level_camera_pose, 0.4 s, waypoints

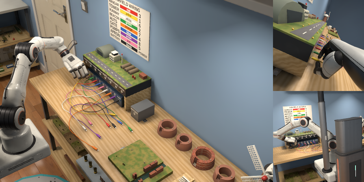R -343 1147 1736, 33 94 -1, 58 -21 -79, 5, tips 24 48 155, 25 86 157, 9 62 105, -14 57 94, -31 55 84. Base. Camera 1181, 0 59 81, 100 0 0
R414787684533594499558479421005t500500500i500500500m500500500r500500500l500500500 B500500500

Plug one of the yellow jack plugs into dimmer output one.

R414787684533594499558479421000t500505500i500494500l501500499
